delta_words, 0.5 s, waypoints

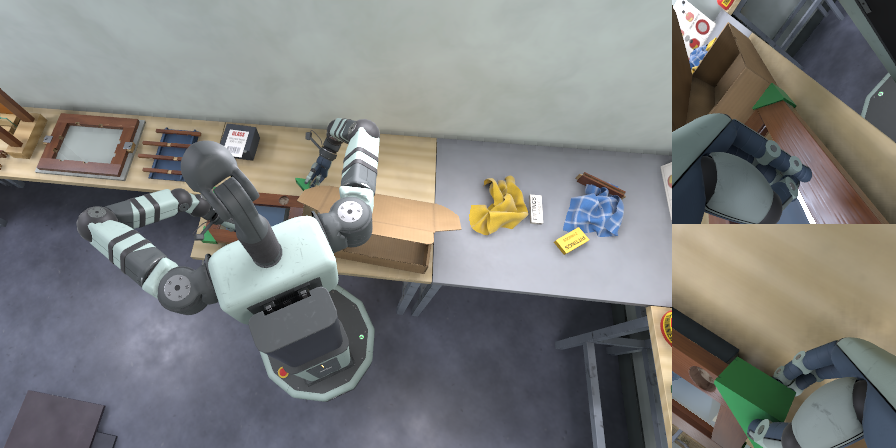R -159 1319 707, -54 -2 -84, -3 100 0, 22, tips 13 20 104, 20 55 106, 5 55 105, -9 36 47. L -369 1299 513, 0 100 0, -99 0 11, 0, tips 12 -41 98, 21 -41 105, 3 -38 104, -8 -35 51. Base. Camera 1397, -4 92 38, 100 4 0

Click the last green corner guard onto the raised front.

R right 5 down 22 near 1 tipaway 0 close 15t502522493i498488496m499490496r500499500 L right 8 down 25 near 1 tipaway 0t495504502i501500500m500500500r500500500 B500500500
